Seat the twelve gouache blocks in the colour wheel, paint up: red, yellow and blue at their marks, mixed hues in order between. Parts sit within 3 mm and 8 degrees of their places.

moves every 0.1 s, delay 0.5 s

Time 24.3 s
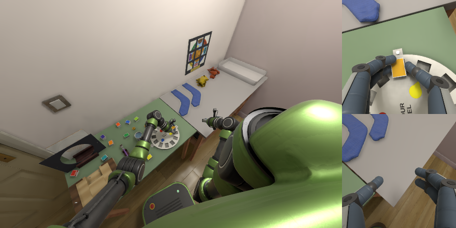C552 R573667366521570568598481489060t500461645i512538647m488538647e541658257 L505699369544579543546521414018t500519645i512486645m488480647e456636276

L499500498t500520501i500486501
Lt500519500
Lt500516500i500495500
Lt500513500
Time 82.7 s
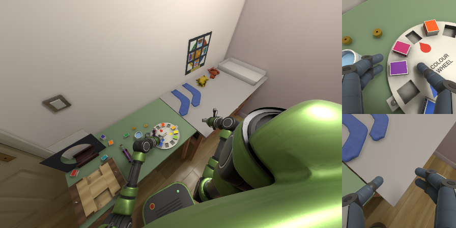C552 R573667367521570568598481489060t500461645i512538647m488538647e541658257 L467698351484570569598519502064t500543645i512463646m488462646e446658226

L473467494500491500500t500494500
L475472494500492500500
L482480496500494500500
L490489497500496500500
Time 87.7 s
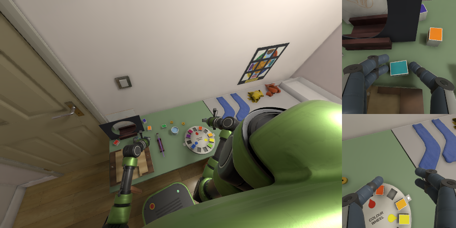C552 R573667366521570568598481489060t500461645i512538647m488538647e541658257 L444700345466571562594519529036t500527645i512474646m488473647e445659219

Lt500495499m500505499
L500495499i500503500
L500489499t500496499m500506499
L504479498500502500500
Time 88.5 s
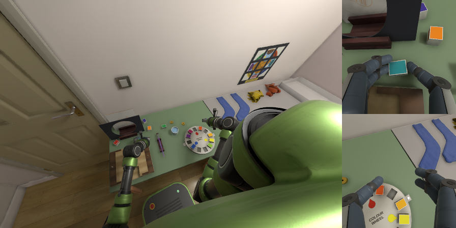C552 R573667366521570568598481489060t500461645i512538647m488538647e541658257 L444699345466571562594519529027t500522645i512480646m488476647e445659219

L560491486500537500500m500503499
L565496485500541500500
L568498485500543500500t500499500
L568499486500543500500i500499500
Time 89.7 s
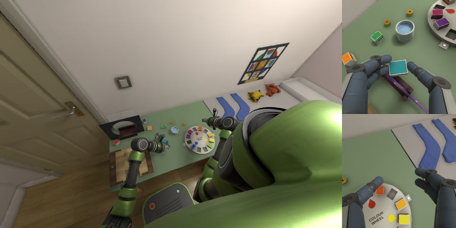C552 R573667366521570568598481489060t500461645i512538647m488538647e541658257 L494688335536571561572521434029t500523645i512478646m488476646e447658228

L570499488500543500500t500497499i500500499
L567499488501541500500t500499500i500499500m500504499
L563499488503536499500i500498500
L553501489502530499500t500499500m500503500
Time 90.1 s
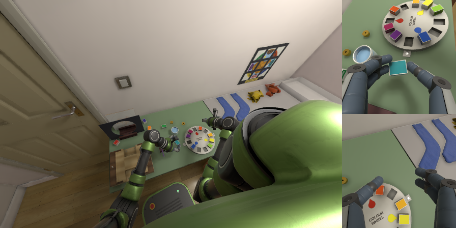C552 R573667366521571568598481489060t500461645i512538647m488538647e541658257 L518688330560571538533521408027t500522645i512480646m488476647e453654243

L539506492501523500500t500499500
L525512495499517501500i500498501
L512519497498510501500
L505518498498505501500
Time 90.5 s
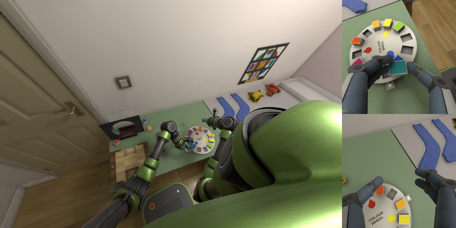C552 R573668366521571568598481489060t500461645i512538647m488538647e540658256 L540688326571570508488523403027t500522645i512480646m488476647e466645260

L500513498499502501500t500499500m500502499
hold
hold
L500499499
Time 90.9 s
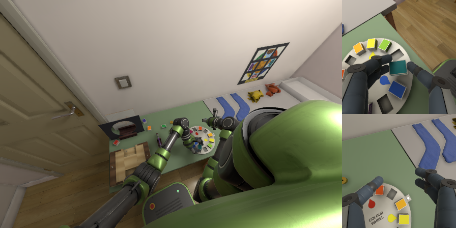C552 R573667366521571568598481489060t500461645i512538647m488538647e540658256 L551691324571570491467522408029t500523646i512478647m488476647e475636270

hold
hold
L499500499500501500500
L499501499
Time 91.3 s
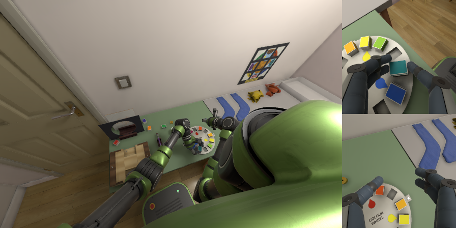C552 R573667366521570568598481489060t500461645i512538647m488538647e540658256 L551695323570571489465521409029t500523646i512478647m488476647e476634272

L499503499499501500500
L499505499
L499507499
L499508499
L499507499
L500505499
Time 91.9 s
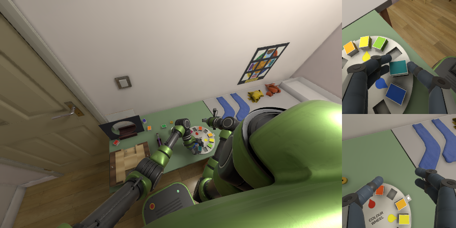C552 R573667366521571568598481489060t500461645i512538647m488538647e540658256 L551695324570571489464521409029t500523646i512478647m488476647e477633272

hold
hold
hold
Rt500504500i500496500m500496500 Lm500501500
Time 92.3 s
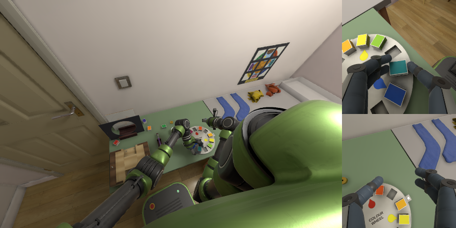C552 R573667366521571568598481489060t500461645i512538647m488538647e540658256 L551698324570570488464520409029t500523646i512478647m488476647e477632274

Rt500506500 Lt500499500
Rt500503500i500497500m500497500 Lt500501500i500499500m500499500
Rt500506499i500495499m500495499 Lt500503500i500497500m500498500
Rt500499500i500499500m500499500 Lt500504500i500496500m500496500
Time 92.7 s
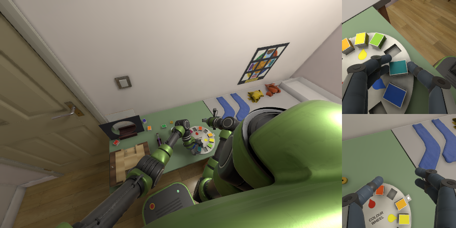C552 R573667366521570568598481489060t500461645i512538647m488538647e540658257 L551699324570570488464520409029t500523646i512478647m488476647e478631274

Rt500499500 Lt500506500i500495500m500495500
Lt500515500i500489500m500489500
L499500498t500520500i500487500m500489500
Lt500516500i500490500m500492500
Lt500505500
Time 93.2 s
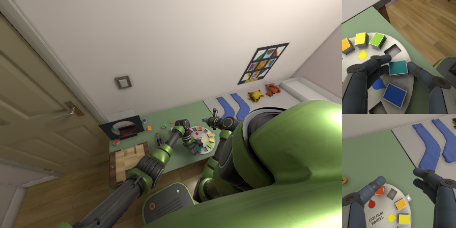C552 R573668366521571568598481489049t500467645i512533646m488533646e540658256 L551699324570570488464520409031t500524646i512476647m488474647e478631274

Lt500498500
L499498499
L499497499
L499494499
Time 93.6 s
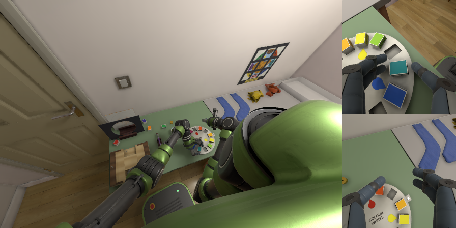C552 R573667366521571568598481489051t500465645i512534647m488534647e540658256 L551699324570571488464520409058t500539646i512465647m488464647e477631274

L498490499
L489487498500496500500
R498499499 L476487496501491500500
R487500497498501500500 L457489493501483499500
R474502495495502500500 L443491490502477498500
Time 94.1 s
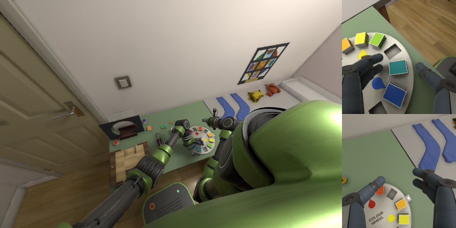C552 R573667366521571568598481489051t500465645i512534647m488534647e540658256 L551698324570571488464520409061t500540646i512462647m488462647e477632274

R456505492492503501500 L433493488502474498500
R444507490490503501500 L430494487501473499500
R436508489489504500500 L430495488500474499500
R433508489489504499500 L431495489499475500500
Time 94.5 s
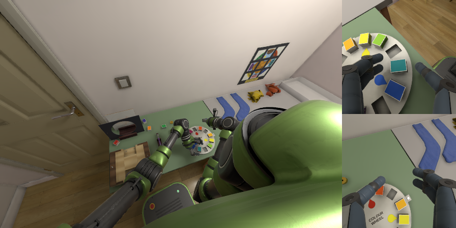C552 R573668366521571568598481489051t500465645i512534647m488534647e540658256 L547695323570571492469521407061t500540646i512462647m488462647e471640267

R432508489490504499500 L431496489498475500500
R431508489492504498500 L431496489498475500500
R431509488493503498500 L431496488498475500500
R431509488493503497500 L431496487499475500500
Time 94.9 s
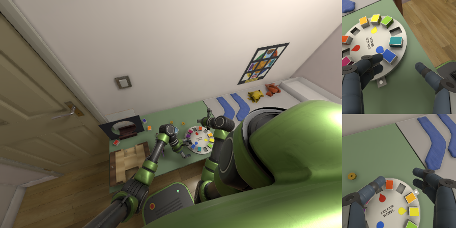C552 R562669365523575562597480488051t500465645i512534647m488534647e541658253 L529693321571570511493523403061t500540646i512462647m488462647e459651252

R431509488494503497500 L432496486500474500500
R431510488495503497500 L432496486500473500500
R431509488496502497500 L433496486500473500500
R432510488497502496500 L433496485500473500500
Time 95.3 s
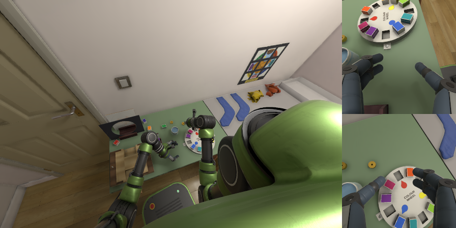C552 R537673361528582550596477485051t500465645i512534647m488534647e546658252 L503691318564570532524521405061t500540646i512462647m488462647e447658231

R432510488498501496500 L433496485500473501500
R432510488500501496500 L433496484500473501500
R432509488501501497500 L434496483500473501500
R432509488502500497500 L434496483500472500500
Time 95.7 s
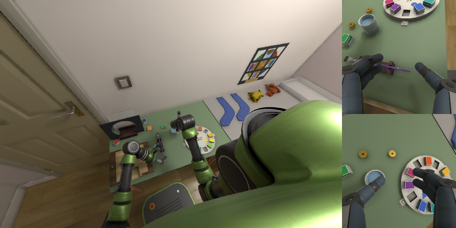C552 R515676357533584543594472484051t500465645i512534647m488534647e547659260 L480690315552570548551520416061t500540646i512462647m488462647e445659215

R432509488502500498500 L435496482500472500500
R432510488503499498500 L435496481500472500500
R432510488504498499500 L435496480500472501500
R433510487505497499500 L435495480500472501500
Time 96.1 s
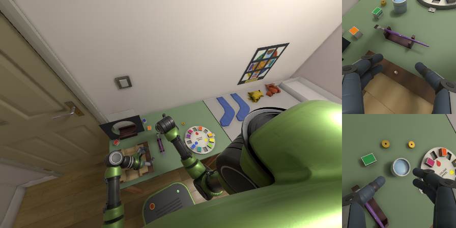C552 R493680354538583541593466482051t500465645i512534647m488534647e540658269 L458689311535571561574520435061t500540646i512462647m488462647e449658204

R433510487505497500500 L435496480500471501500
R433510487506496500500 L435496479500471500500
R433510487506495501500 L436496478500471500500
R433510487506494502500 L436496477500472500500
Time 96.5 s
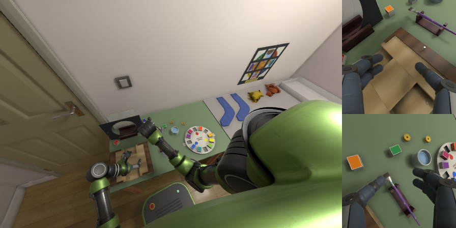C552 R470683350541580543591464481051t500465645i512534647m488534647e529657275 L436688305515570569590519461061t500540646i512462647m488462647e456656199

R434509487507494503500 L437495477500471501500
R434509488507493504500 L437495477500471501500
R434509488507492505500 L437495476500471501500
R435510488506491506500 L437495475500471500500
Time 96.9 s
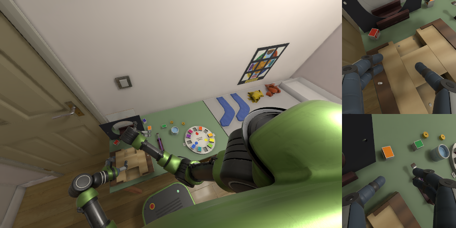C552 R448686347540577549591464482051t500465645i512534647m488534647e516653278 L414686299493571571598519491061t500540646i512462647m488462647e462656201

R437509488506490506500 L437495475500471500500
R441509488505490506500 L438495475500471500500
R451507490504492506500 L440496476499472501500
R463505492503493505500 L444496477499474501500
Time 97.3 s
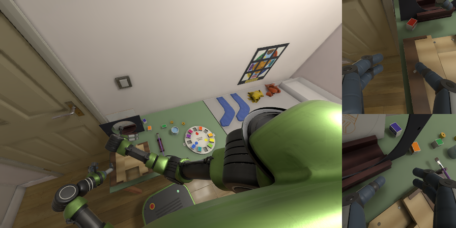C552 R429689344536574557593466485051t500465645i512534647m488534647e506649279 L395685292473571566596519519061t500540646i512462647m488462647e464656204

R479502496 L454496481500478501500
L466496485500483501500
L480497491
L491497496500495501500
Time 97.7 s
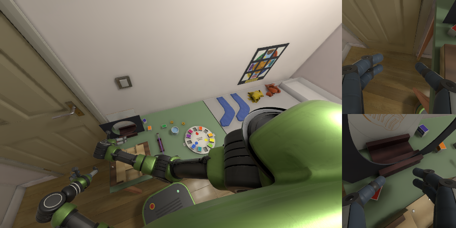C552 R405693340525571566596473493051t500465645i512534647m488534647e490639279 L371684283452571552583518552061t500540646i512462647m488462647e460657211

hold
L501499499
L502499499500500500500
hold
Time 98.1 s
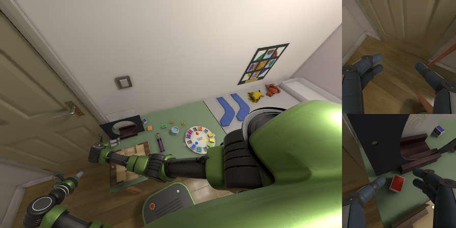C552 R397694338519570568597476497051t500465645i512534647m488534647e487637279 L356683277441571539568519570061t500540646i512462647m488462647e456658213

hold
L501499500
hold
L502499501
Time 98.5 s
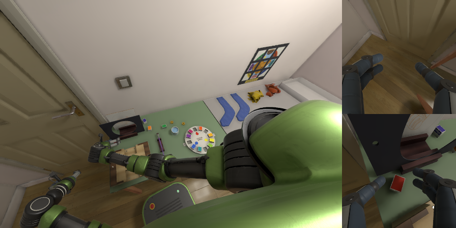C552 R397694338519571568597476497051t500465645i512534647m488534647e487637279 L354683276440571537567519572061t500540646i512462647m488462647e456658213

hold
R502499500
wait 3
R501507500t500504500i500496500m500496500
R501514500500500501500t500512500i500488500m500488500
R501517500i500488500m500488500
